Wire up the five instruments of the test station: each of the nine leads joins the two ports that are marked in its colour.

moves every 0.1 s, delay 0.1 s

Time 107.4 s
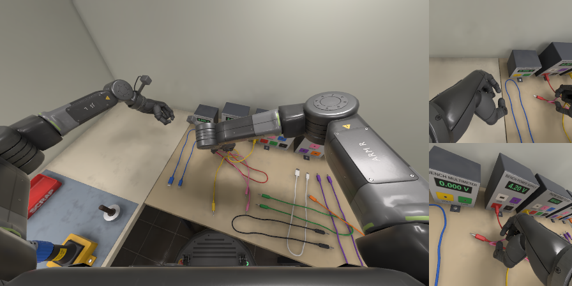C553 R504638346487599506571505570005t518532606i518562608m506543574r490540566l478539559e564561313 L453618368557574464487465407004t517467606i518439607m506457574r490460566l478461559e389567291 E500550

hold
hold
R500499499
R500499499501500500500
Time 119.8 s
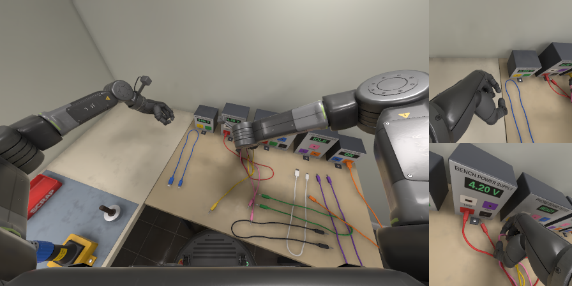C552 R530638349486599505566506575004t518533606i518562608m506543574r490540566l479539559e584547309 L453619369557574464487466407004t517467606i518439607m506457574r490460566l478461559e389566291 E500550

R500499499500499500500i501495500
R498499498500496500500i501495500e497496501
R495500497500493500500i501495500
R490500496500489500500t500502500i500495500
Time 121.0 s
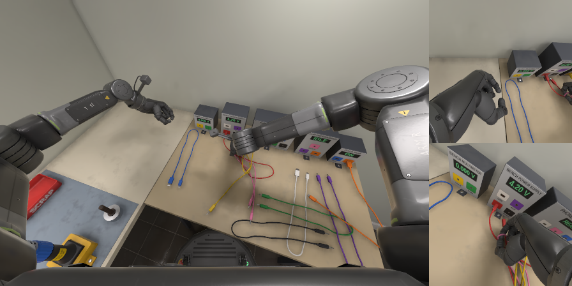C553 R518640345485599498526505597000t517538607i519552609m506543573r490540565l479539559e583546309 L453618368557574464487466407004t517467606i518439607m506457574r490460566l478461559e389566291 E500550

R491509493500484500500t502515490i503485489m500500497r500500497e507514498
R492508494500486501500m500500497l501501498
R493507495500487501500m500500497r500500497l500500498
R495505496500491500500m500500497l500500498e503507499
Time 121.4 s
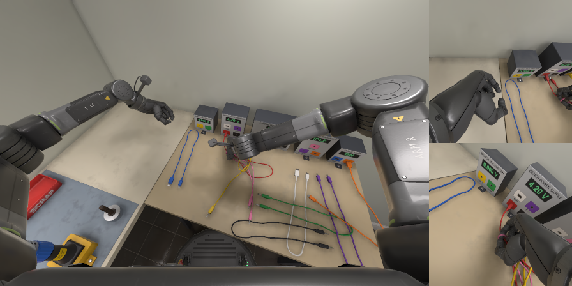C552 R514644342486599495503506600000t518539607i519552609m506543568r491540561l479539556e584550309 L453618368557574464487466407004t517467606i518439607m506457574r490460566l478461559e389566291 E500550

R497503497500494500500m500500497r500500497l500500498e503508499
R499501498m500500497l500501498
Rm500501498r499501498l500501498
hold
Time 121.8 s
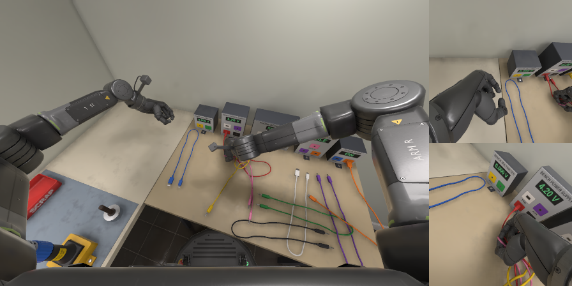C553 R512645341487599493493506600000t518539607i519552609m506543564r491540558l479540553e585552308 L453618368557574464487465407004t517467606i518439607m506457574r490460566l478461559e389566291 E500550

Rm500501499r500501499l500501499
Rm500501499r500502499
Rl500501499
hold
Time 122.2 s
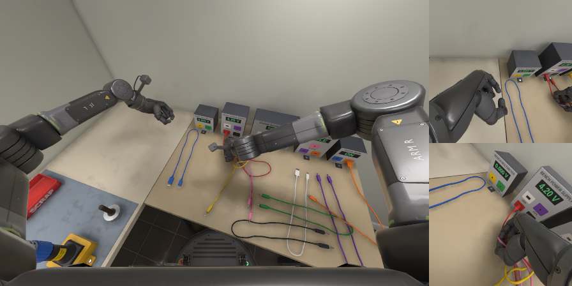C553 R512645341487599493493506600000t518539607i519552609m507545563r490541557l478541551e585552308 L453618368557574464487466407004t517467606i518439607m506457574r490460566l478461559e389566291 E500550

Rt502513492i503488491m500500501
Rt501503497i501500496m500498503r500500503l500499501
Rt499488499i498515499m500500506r500498508l501498506
Rt499482500i497521499m500499506r500499506l501497506
Ri497520501m500500506l500499506
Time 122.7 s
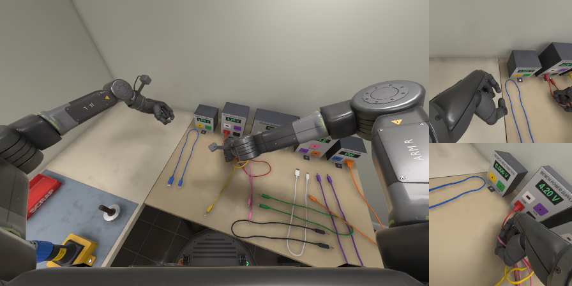C553 R512646341487599493493506600003t517533606i518560607m507544567r490541561l479540555e585552308 L453618368557574464487466407004t517467606i518439607m506457574r490460566l478461559e389566291 E500550

R500499497t500490501i499509500m500500506r500500502
R500499495t500497500r500500502l500500502
R501499494r500500502
R501499494r500500502
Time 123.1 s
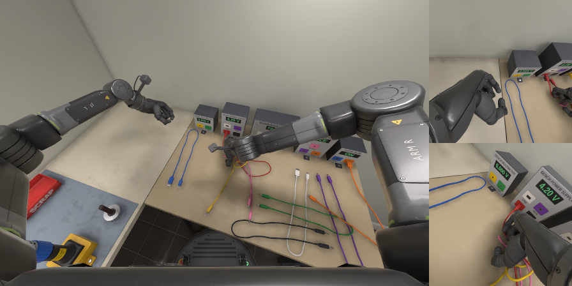C553 R512645340487599493493506600023t517520607i516574607m507544573r490541564l478539559e586552308 L453618368557574464487465407004t517467606i518439607m506457574r490460566l478461559e389566291 E500550

R501500494r500499501
R501500495
Ri500499500
R501497499
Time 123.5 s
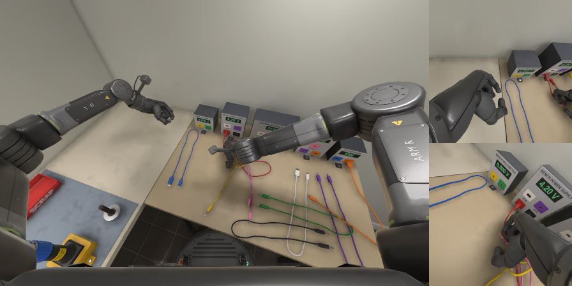C553 R512646338487599493493506600023t517521606i516574607m507544574r490540566l478539559e586553308 L453618368557574464487466407004t517467606i518439607m506457574r490460566l478461559e389566291 E500550

R501493499i500499501
R501486499500501500500
R501478499500503500500
R502475501500506500500
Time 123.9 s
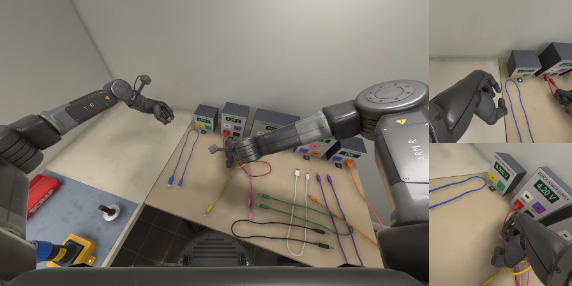C553 R512643338486599493493506600023t517521606i516573608m507544574r490540566l478539559e587551308 L453618368557574464487465407004t517467606i518439607m506457574r490460566l478461559e389566291 E500550

R503477504501508500500i500500499
R502482505501508500500
R502488503500506500500
R501493501500504500500
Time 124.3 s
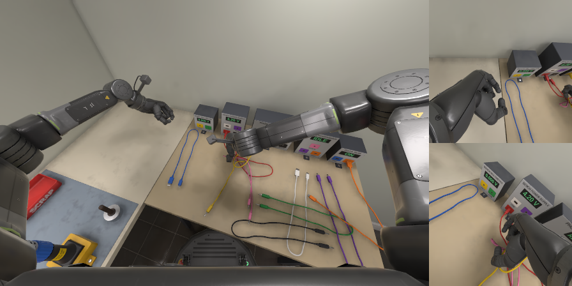C553 R513634340486599496504505600022t517521606i517573607m507544574r490540566l478539559e587545307 L453618368557574464487466407004t517467606i518439607m506457574r490460566l478461559e389566291 E500550

R501496500
hold
hold
hold
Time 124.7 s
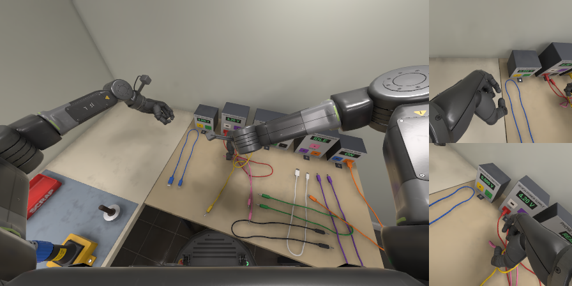C553 R513632340486599496507505600022t517521606i517573607m507544574r490540566l478539559e587545307 L453618368557574464487465407004t517467606i518439607m506457574r490460566l478461559e389566291 E500550

R502499500500504500500t500505500i500495500
R503498501500509500500t501511500i501490500
R504496503500516500500t500505500i500498500
R505495504500522500500t501509497i502492497m500500498r500501498l501501499
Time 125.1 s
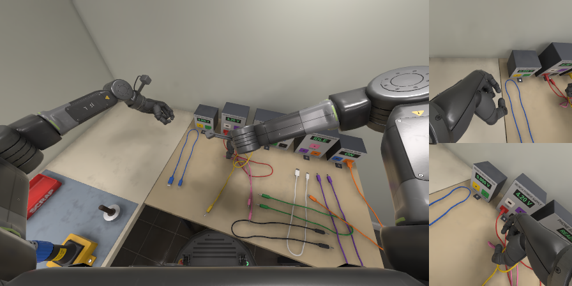C553 R514632341485599498519505598012t517528606i517566607m507544574r490540566l478539559e585545308 L453618368557574464487466407004t517467606i518439607m506457574r490460566l478461559e389566291 E500550

R506495505500526500500t500498500i500496500m500499500r500500501l500500501e487501505
R507496505500527500500t500499501i500496501r500500501l500500501e483502506
R507497505500527500500t500499502i500499502m500500501
R507500505500528500500t500503500
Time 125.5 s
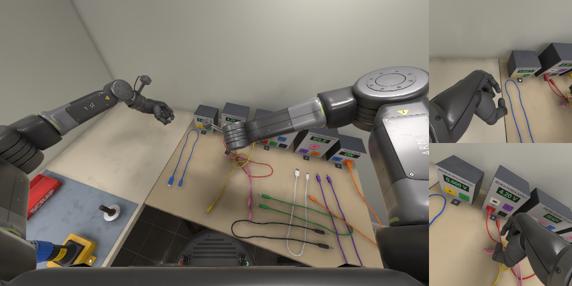C553 R516631343485599503551505586009t517529607i518562608m507543574r490540566l478539560e581546310 L453618368557574464487466407004t517467606i518439607m506457574r490460566l478461559e389566291 E500550

R507500506500528500500t501504498i501495498r500500499l500500499
R507503505500528500500t501513493i502487493m500500497r500500497l501500498
R507505505500528500500t500501499i500498499m499500500r499500500l501500500
R506507505500528500500t500498502i499505502m500500501r500500501l500500501
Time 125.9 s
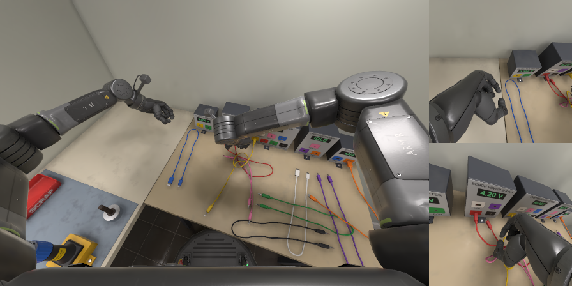C553 R519631346487599508581506559000t518537603i519554604m507544572r490540564l479539558e575549312 L453618368557574465487466407004t517467606i518439607m506457574r490460566l478461559e389566291 E500550

R506508506500527500500m500500502l500500501
R507509506500527500500i499504502
R507509505500525500500
R505508504500521500500
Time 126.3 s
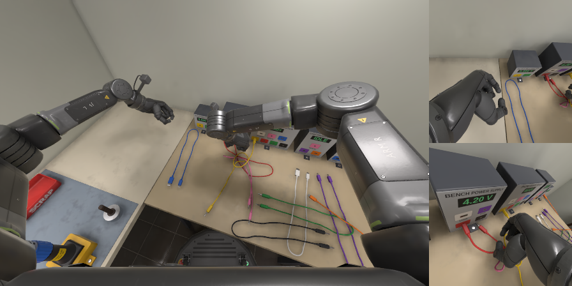C553 R522636349492599513598506518004t518533606i518561608m506543574r490540566l479539560e568557313 L453618368557574464487465407004t517467606i518439607m506457574r490460566l478461559e389566291 E500550

R504506502500515500500
R503503501500509500500
R502501500500504500500
hold
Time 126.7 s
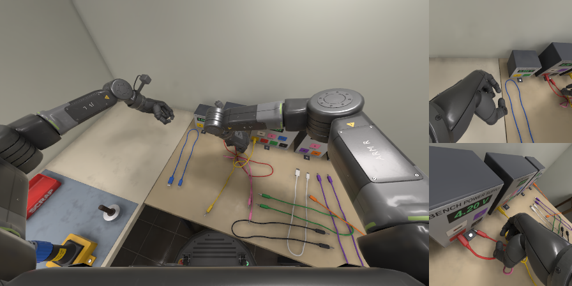C553 R523638350494599513600506503004t518533606i518561608m506543574r490540566l479539560e565559313 L453618368557574464487466407004t517467606i518439607m506457574r490460566l478461559e389566291 E500550

hold
R500502503
R501505508500499500500
R501510511500498500500
R501514512501497500500
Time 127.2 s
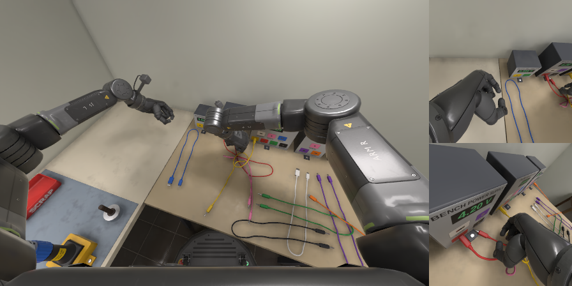C553 R523639353494599513600505503004t518533606i518561608m506543574r490540566l479539560e564561313 L453618368557574465487466407004t517467606i518439607m506457574r490460566l478461559e389566291 E500550

R501515508
R501513504
R501509501
R500506499
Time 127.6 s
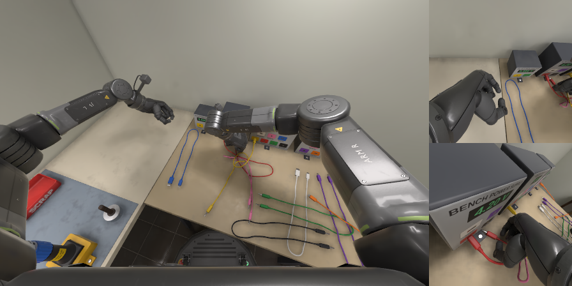C553 R523646356494599514600505506004t518533606i518561608m506543574r490540566l479539560e561564313 L453618368557574464487465407004t517467606i518439607m506457574r490460566l478461559e389566291 E500550

hold
hold
Rt499503500i500497500
Rt500505500i501495500
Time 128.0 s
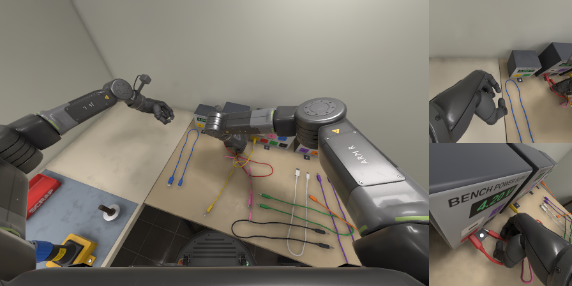C553 R523647356494599514600505506004t518533606i518561608m506543574r490540566l479539560e561565313 L453618368557574465487466407004t517467606i518439607m506457574r490460566l478461559e389566291 E500550

Rt500504500
Ri500495500
Rt500501500i500495500
Rt500501500
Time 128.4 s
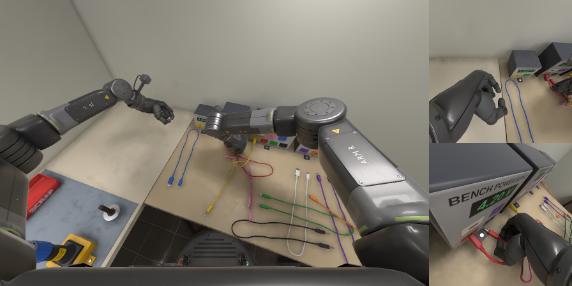C553 R523647356494599514600505506000t518537606i519555608m506543574r490540566l479539560e561565313 L453618368557574464487466407004t517467606i518439607m506457574r490460566l478461559e389566291 E500550

Rt500501499i500497499
Rt501507495i502492495m500500497r500500498l500500498
Rt502513492i503487492r500500497
Rt502513492i503487492m500500497l501500497
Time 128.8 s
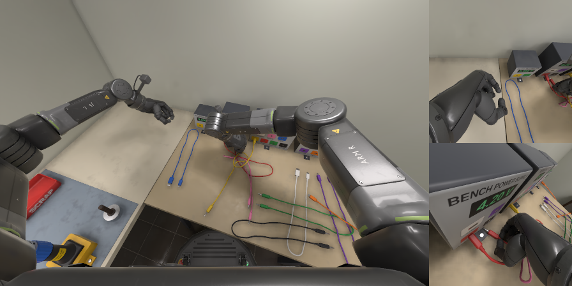C553 R523647356494599514600505506000t518538605i520553607m506543572r490540564l479539558e561565313 L453618368557574464487466407004t517467606i518439607m506457574r490460566l478461559e389566291 E500550

Rt501513493m500500497r500500497
R501499500t501511494i502489493m500500497r500500497l501501497
Rt501508496i502492496m500500497r500500497
Rt500505498i501495498m500500497l500501498
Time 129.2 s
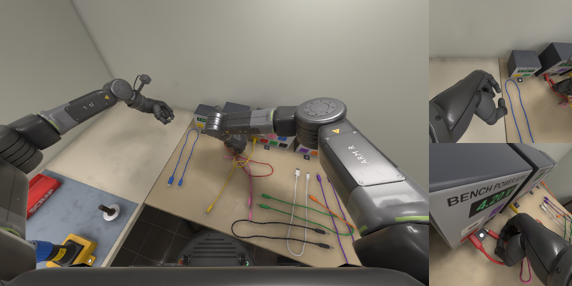C553 R523647356494599514600505506000t518538605i521553608m507543568r490540561l479540555e561565313 L453618368557574464487466407004t517467606i518439607m506457574r490460566l478461559e389566291 E500550

R501499500t500503499i499496498m500501499r499501499
R500499499
R501498496t500505498i500494497m500500501r500501501l500500501
R501494494t500506497
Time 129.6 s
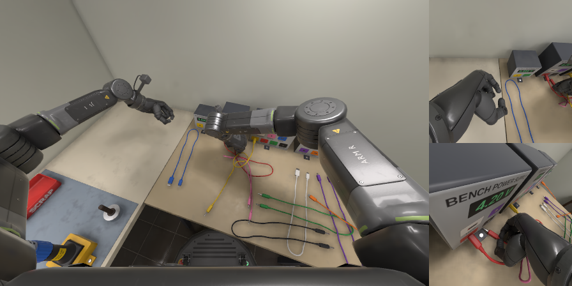C553 R523647355494599514600505506000t518538606i519553608m507544567r490541560l479540554e562565313 L453618368557574464487465407004t517467606i518439607m506457574r490460566l478461559e389566291 E500550

R501489494t500504498i501496498m500500501
R501486496m500500501l500500501
R502485498m500500502r500500501
R501487499t500505498i500495497
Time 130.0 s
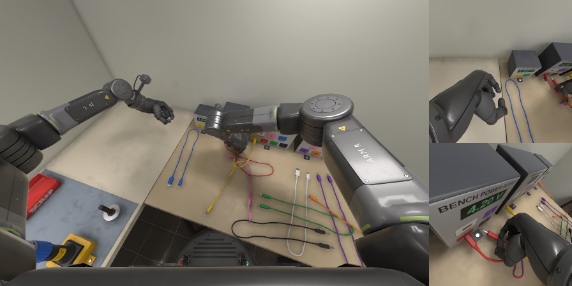C553 R523642354494599514600505506000t518538606i520553608m507544568r490541561l478540555e563563313 L453618368557574464487466407004t517467606i518439607m506457574r490460566l478461559e389566291 E500550

R501490499
hold
hold
hold
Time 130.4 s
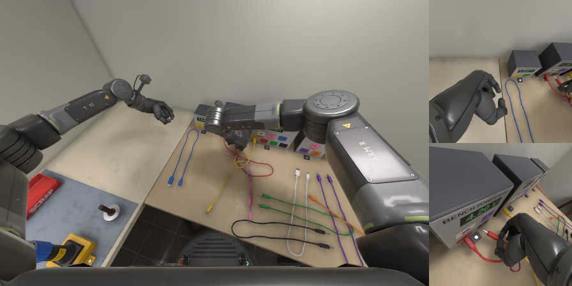C553 R523639354494599514600505506000t517538606i519553608m507544569r490541562l478540556e564560313 L453618368557574464487466407004t517467606i518439607m506457574r490460566l478461559e389566291 E500550

R505495495499502500500
R510490489499505500500
R520483480498509501500
R527479471497512501500
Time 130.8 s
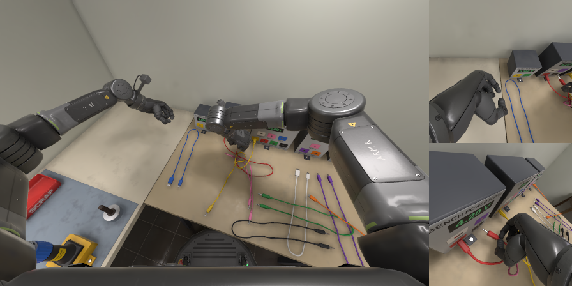C553 R526637351495599513600505501000t517538606i519553608m507544569r490541562l478540556e566559313 L453618368557574464487465407004t517467606i518439607m506457574r490460566l478461559e389566291 E500550

R533480466496515501500e531479494
R535485464495516501500e531480492
R534492465495516501500
R530499468496514501500
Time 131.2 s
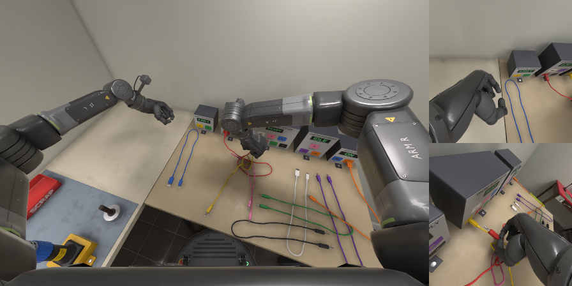C552 R541630336495600508597507477000t517538606i519553608m507544569r490541562l478540556e583552309 L453618368557574464487466407004t517467606i518439607m506457574r490460566l478461559e389566291 E500550

R521502477497510501500
R513501486498506500500
R506500494
Rm500500499r500500499
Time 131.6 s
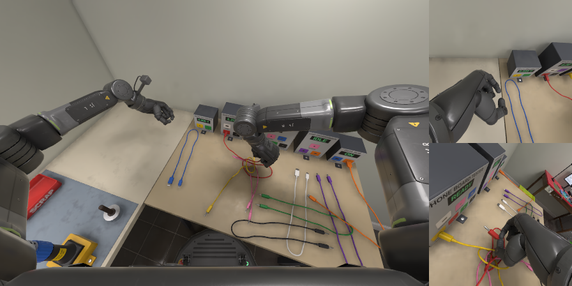C552 R547631329495600506594507467000t517538606i519553608m507544569r490541562l478540556e589553307 L453618368557574464487465407004t517467606i518439607m506457574r490460566l478461559e389566291 E500550

Rl501500499
R501499499
R501500499m500500499
R503503504499499501500
R504508509498497502500
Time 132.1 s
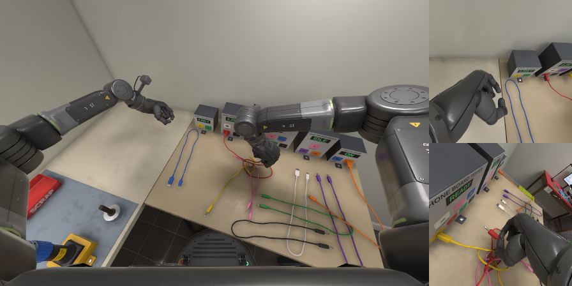C552 R547631329495600506594506467000t517538606i519553608m507544568r490541561l479540555e590553307 L453618368557574464487466407004t517467606i518439607m506457574r490460566l478461559e389566291 E500550

R507513516498495502500
R508517521497494502500
R509517523497494502500
R508515521498495502500r499500499
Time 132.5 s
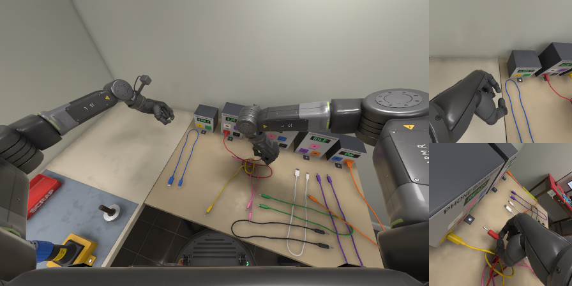C552 R549636335493600501596508472000t517538606i519553608m507544568r490541561l479540555e589555307 L453618368557574465487466407004t517467606i518439607m506457574r490460566l478461559e389566291 E500550

R506509515499497501500
R504504511
hold
R501499501
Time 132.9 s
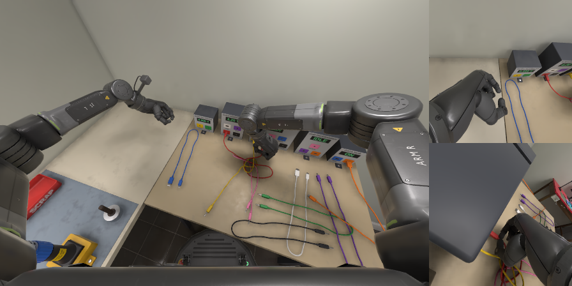C553 R552641343491600498597509477000t517538606i519553608m507544568r490541560l479540555e587558307 L453618368557574464487466407004t517467606i518439607m506457574r490460566l478461559e389566291 E500550

hold
hold
R501498499501501500500
R501498499502501499500
R501497499503502499500
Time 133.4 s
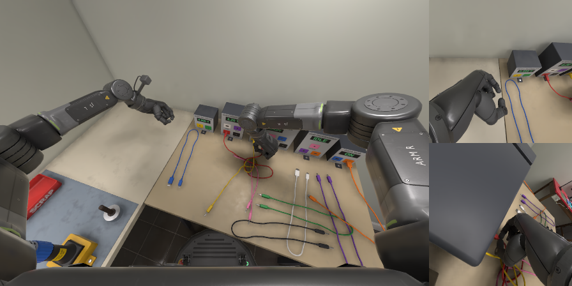C553 R552641343491600500597509476000t517538606i519553608m507544568r490541560l479540555e587558307 L453618368557574464487466407004t517467606i518439607m506457574r490460566l478461559e389566291 E500550

R501497499503502499500
R501497499502502499500
R500498498501501499500
hold
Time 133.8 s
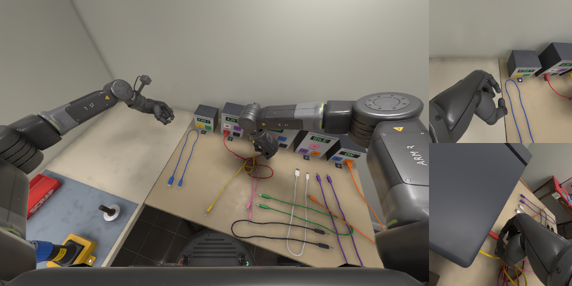C553 R552640343493600503596508474000t517538606i519553608m507544568r490541560l479540555e587557307 L453618368557574464487466407004t517467606i518439607m506457574r490460566l478461559e389566291 E500550

hold
hold
R502499501
R502499503501500500500
